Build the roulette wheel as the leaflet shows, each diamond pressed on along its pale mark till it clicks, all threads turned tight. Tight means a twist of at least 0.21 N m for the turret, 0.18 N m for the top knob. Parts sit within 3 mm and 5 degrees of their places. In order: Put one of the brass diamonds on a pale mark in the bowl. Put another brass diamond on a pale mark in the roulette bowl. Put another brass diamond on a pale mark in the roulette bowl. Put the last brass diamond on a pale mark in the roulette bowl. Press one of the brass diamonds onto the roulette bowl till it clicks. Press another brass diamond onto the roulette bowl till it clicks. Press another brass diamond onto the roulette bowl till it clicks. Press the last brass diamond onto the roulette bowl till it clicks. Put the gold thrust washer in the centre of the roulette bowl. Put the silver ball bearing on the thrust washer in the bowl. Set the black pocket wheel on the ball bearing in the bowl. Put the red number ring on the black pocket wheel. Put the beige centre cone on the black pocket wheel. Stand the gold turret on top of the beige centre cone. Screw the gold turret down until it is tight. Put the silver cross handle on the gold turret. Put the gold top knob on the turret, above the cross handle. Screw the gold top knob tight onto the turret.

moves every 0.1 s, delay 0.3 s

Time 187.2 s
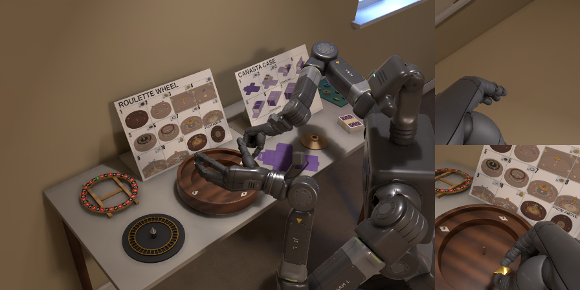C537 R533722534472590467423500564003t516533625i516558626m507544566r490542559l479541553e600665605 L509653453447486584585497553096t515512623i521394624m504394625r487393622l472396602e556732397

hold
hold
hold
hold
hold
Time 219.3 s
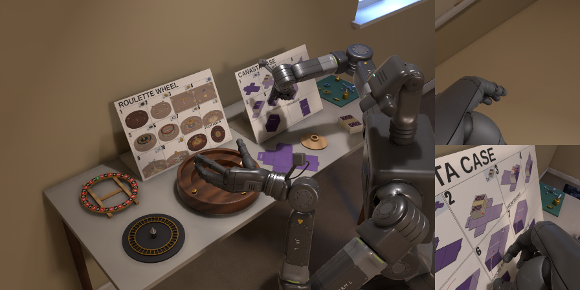C537 R565718626469592524562501579013t515527624i515566626m506543574r490540566l479539559e636671615 L509653454447486583584497554096t515512623i521394624m504394625r487393622l472396602e557732396

R545491540502498501500e545532486
R545492540e540524485
R544491539502499501500e537518484
R543491540501498501500e532515484
R543490540501498501500e526514485
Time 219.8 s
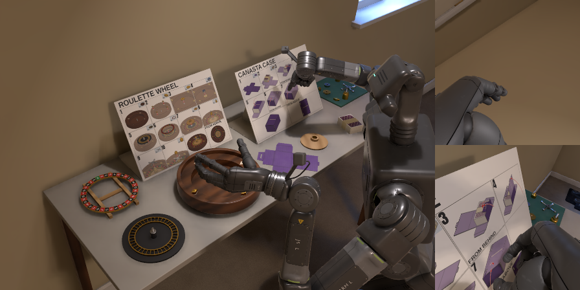C537 R587714646467591524559501581013t515527624i515566626m506543574r490540566l479539559e661690612 L509653454447486583584498554096t515512623i521394624m504394625r487393622l472396602e557732396

R543492540501498501500e522513486
R543493540e519512487
R544495541502498501500e515509489
R542501541e512510490
R540510541502498501500e510509491
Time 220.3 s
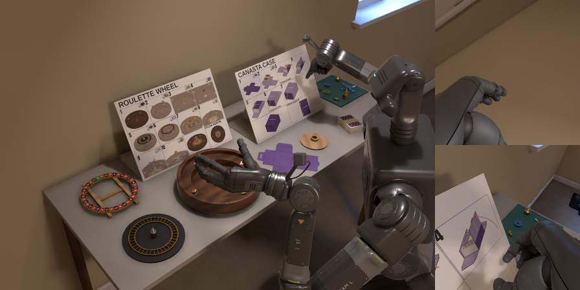C537 R608711666464590523557501582013t515527624i515566626m506543574r490540566l479539559e676698605 L509653453447486583584497554096t515512623i521394624m504394625r487393622l472396602e557732396

R535521540502498501500e508506493
R530532538501498501500e506506494
R523541533501498501500e503509495
R518547529e500509497
R514548525502499501500e499508498
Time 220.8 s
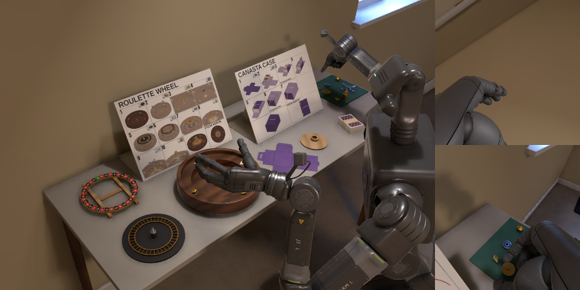C537 R627716687462589524554500584013t515527624i515566626m506543574r490540566l479539559e682703600 L510653453447486583584498554096t515512623i521394624m504394625r487393622l472396602e557732396

R510544522502499501500e496507500
R508535517501499501500e495504502
R505524512e494503503
R501512506
hold
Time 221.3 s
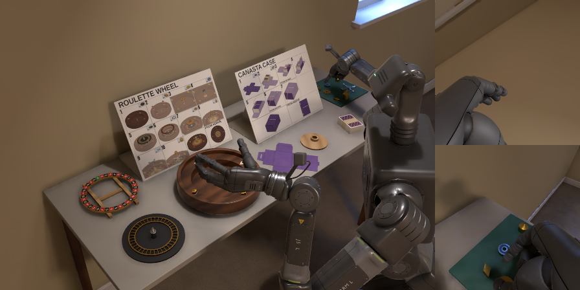C537 R636737700460588524552500586013t515527624i515566626m506543574r490540566l479539559e682706599 L510653453447486583584497554096t515512623i521394624m504394625r487393622l472396602e557732396

hold
R499498499
hold
hold
hold
R498498498500499500500
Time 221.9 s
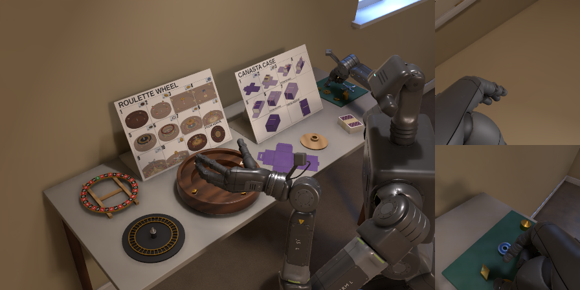C537 R637742703460588524552500586013t515527624i515566626m506543574r490540566l479539559e680707600 L509653453446486583584497554096t515512623i521394624m504394625r487393622l472396602e557732396

hold
R498498498
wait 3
R493505504
R487511508501499500500
R484515511
R487515509
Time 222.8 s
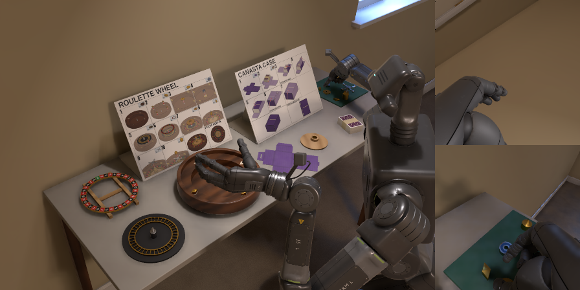C537 R636742702459588523551500586013t515527624i515566626m506543574r490540566l479539559e680707600 L509653453447486583584497554096t515512623i521394624m504394625r487393622l472396602e557732396

R492514505e490502505
R496511501
R499507499
hold
hold
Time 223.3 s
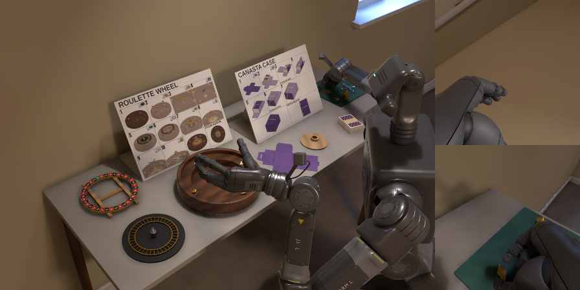C537 R630749707459588524550500587013t515527624i515566626m506543574r490540566l479539559e675706603 L509653454447486583584497554096t515512623i521394624m504394625r487393622l472396602e557732396

hold
Rt500502501i500497500
Rt500504500i500495500
Rt500505500i500495500
Rt499506500i500494500
Rt499505500i500494500
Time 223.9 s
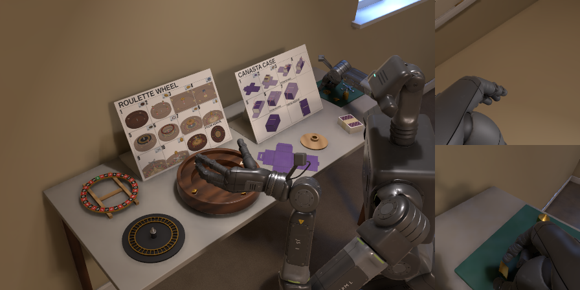C537 R630751707459588524550500587012t515527624i515566626m506543574r490540566l479539559e674706603 L510653453446486583584497554096t515512623i521394624m504394625r487393622l472396602e556732396

Rt499505500i501494500
Rt500504499i501497499
Rt500508497i501493497m500500499r500500499l500500499
Rt500512496i501490496m500500497r500500497l500500497
Rt500513496i501489496l501500497
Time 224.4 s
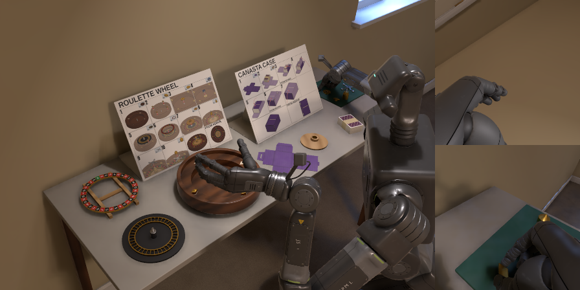C537 R630751707459588524550500587005t516531625i516559626m506543574r490540566l479539559e674706603 L509653453446486583584497554096t515512623i521394624m504394625r487393622l472396602e556732396

R501498499m500500497r500500497
R501490499m500500497r500500497l501501497
R500478498t500510497i501491497m500500497
R497462497t501507498i501495498m500500497r500500497l500500498e502494501
R496452495t502505499i501496499m500500497r500501498l500501499e501492502
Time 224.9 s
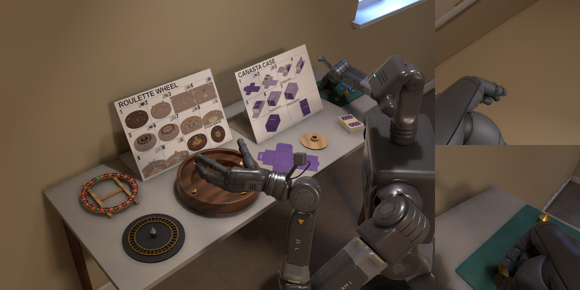C537 R630751707459588524550500587003t516533624i516557625m506544571r490540562l479539556e674706603 L509653453447486583584497554096t515512623i521394624m504394625r487393622l472396602e556732396

R495443495500501500500e498490504
R495439495t502506499i501494499l500501500e496488505
R495438495500502500500i501493497m500500499e493485508
R495438494t501508498i501491497m500500498r499501499l500501499e490485509
R494438494500502500500t501510497i501491497m500501498r499501498e486483511
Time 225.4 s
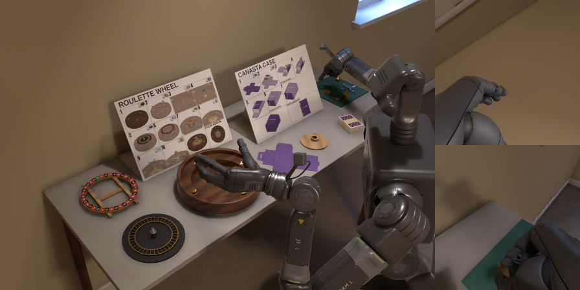C537 R629733706459588524550500586003t515533624i516558626m506544567r491541559l479540553e675703604 L509653453447486583584498554096t515512623i521394624m504394625r487393622l472396602e557732396

R495438494t502511497i501491497m500501498l500501498e483482512
R495439495500502499500t502512496i502489496m500501498r500501498e480480512
R495439494
R494438494
R494439493500501500500t502511497
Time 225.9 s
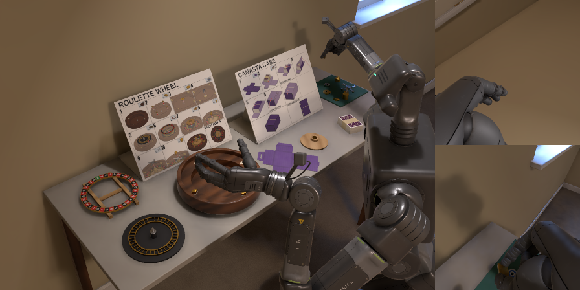C537 R627704703460588525553500585003t515533624i516558625m506545564r490542557l478542552e670696608 L509653453447486583584498554096t515512623i521394624m504394625r487393622l472396602e557732396

R488440490500502500500
R482445485
R471455477501502499500
R463468470501502500500t502510497i501491497
R456484465500503500500t502508498i501492498
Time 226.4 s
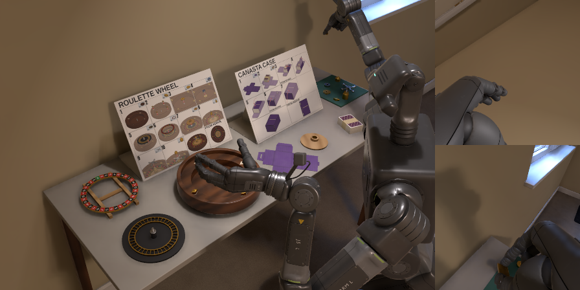C537 R624675700460588526555500584003t516533624i517557625m506545563r490543556l478542551e658683613 L509653453447486583584497554096t515512623i521394624m504394625r487393622l472396602e557732396

R452495463t501507498i500493498
R451503462t501508498i500492497
R452507463500501500500t501510497i501490496
R452508463t502511497i502489496
R452508462500501500500
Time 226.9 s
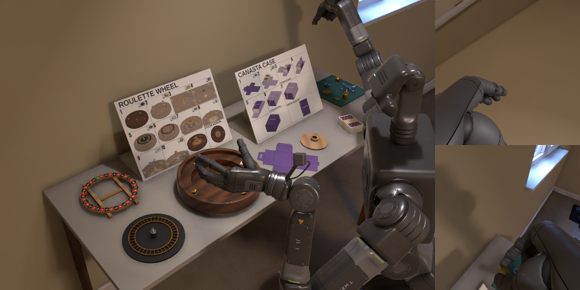C537 R607662686462588528558500582003t516533624i516558626m506545563r490543556l478542551e650677615 L509653453446486583584497554096t515512623i521394624m504394625r487393622l472396602e557732396

R454507464499501500500
R456507465499501500500e481488500 Le499500500
R456507466499501500500t501511497i501490497e482481498
R456506465500501500500t501508498i501492498e482476497
R455506463500501500500t501509497i502491497e479472495
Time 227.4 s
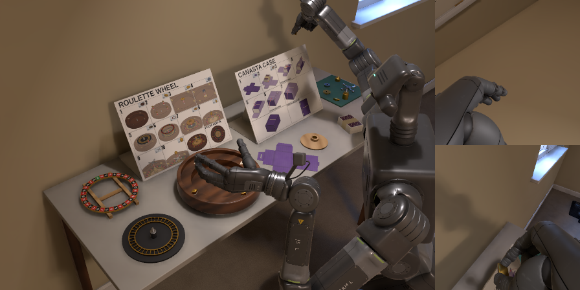C537 R584666669462588529559499580003t517533624i516557625m506545563r490543556l478542551e643675615 L509653453446486583584497554096t515512623i521394624m504394625r487393622l472396602e557732396

R455507462500501500500t501510497i502489496e475474494
R455507461500502500500t501511497i502488496e471474492
R456508459i501489496e468474490
R458508456499501500500t501510497i501490496e467475488
R461507453499501500500t501511497i502489496e467477486
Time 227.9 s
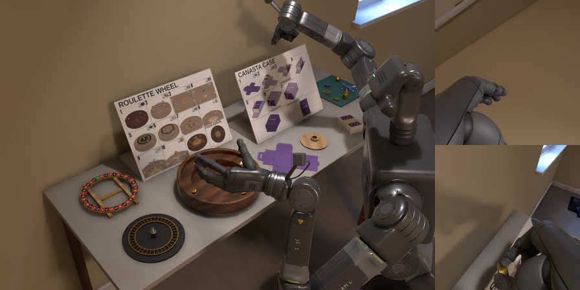C537 R562670652463588530561499579003t517533624i516558626m506545563r490543556l478542551e633664614 L509653453446486583584497554096t515512623i521394624m504394625r487393622l472396602e556732396

R464507451i502489496e467478484
R466507449500501500500e466478481
R468507448e466479479
R471507447500501500500e465480476
R472507447499502500500e465483474
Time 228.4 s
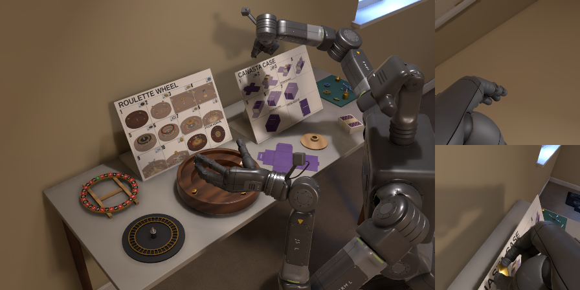C537 R542674631464588530563499577003t517533624i516557625m506545563r490543556l478542551e617652608 L509653454446486583584497554096t515512623i521394624m504394625r487393622l472396602e557732396

R472507447t501510497i501491497e464481469
R471507446t501508498i501492498e465477463
R471507446500501500500t500505499i500496499m500499501r500500501l500500501e465481460
R472507447t501506498i501494498l500499501e464489460
R471508447500501500500t501505499i501495498m500499502r500500501e464493457
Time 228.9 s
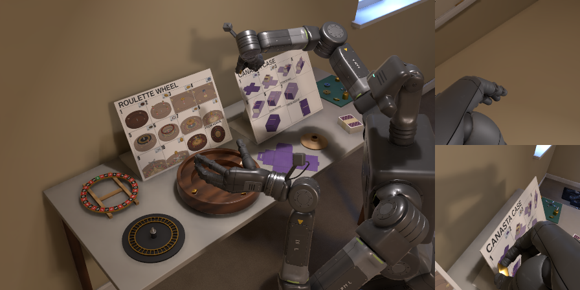C537 R527678605465588531565499576003t516533624i516557625m506545563r490543556l478542551e600643595 L509653453446486583584497554096t515512623i521394624m504394625r487393622l472396602e556732396

R471508447499501501500m500500502r500499502l501499501e465495454
R472507447499502501500m500500502l501500502e466501454
R480506460t501506498i501494498l501500501e473505465
R490502479500500500500t501508498i501492498
Rt500509497i501491497m500500498r500501498l500500499
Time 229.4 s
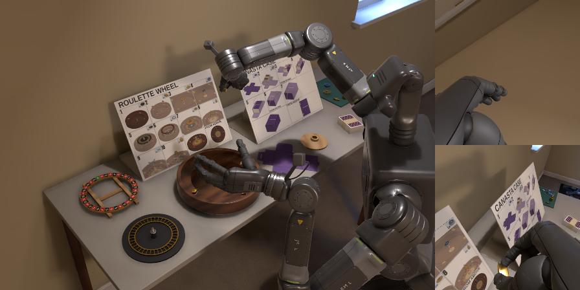C537 R512683580466588532567499574003t516533625i516558625m506544565r490542558l478541552e583636574 L509653453446486583584497554096t515512623i521394624m504394625r487393622l472396602e556732396

Rt500505499i500495499m500500499r500501499
hold
Rm500500501r500499501l500500501
Ri501494498m500500502
R502499501
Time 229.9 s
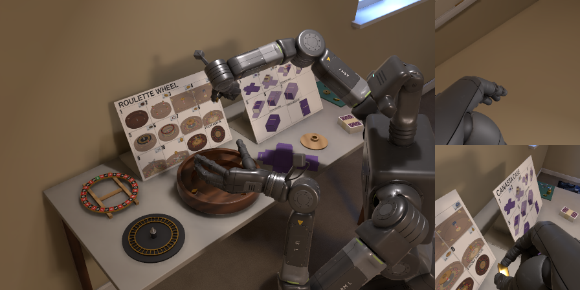C537 R507684569466588532568499574003t516533624i516558626m506544565r490542558l478541553e577637565 L509653453446486583584497554096t515512623i521394624m504394625r487393622l472396602e556732396

hold
hold
hold
R500501497
R491509482500501500500
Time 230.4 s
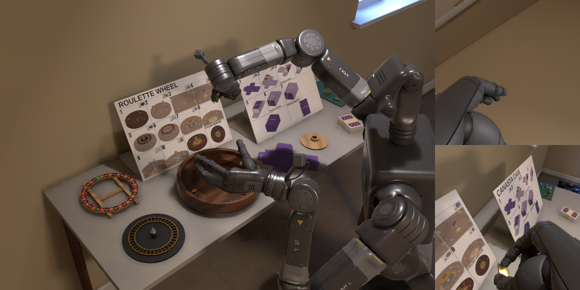C537 R507684569466588532567500574003t516533625i516558626m506544567r490541559l478541553e577637566 L509653453446486583584497554096t515512623i521394624m504394625r487393622l472396602e557732396

R482520466
R478533460500502500500
R480542465
R487551476500502501500t501507498i501494498
R492555485t501505498i501495498
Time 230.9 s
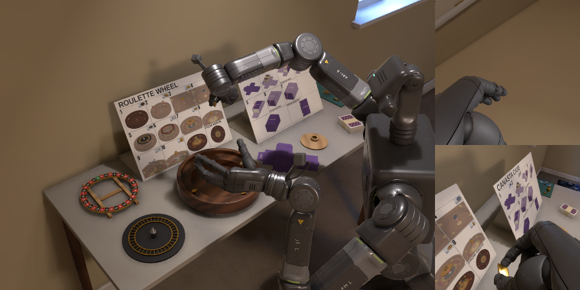C537 R504688563466588532568499573003t516533625i516558626m506544567r490541559l478541553e572640561 L509653453446486583584497554096t515512623i521394624m504394625r487393622l472396602e557732396

R496559492500502500500
R497558495
R497556497500501500500
R498551497
R499540498499501501500r500500501
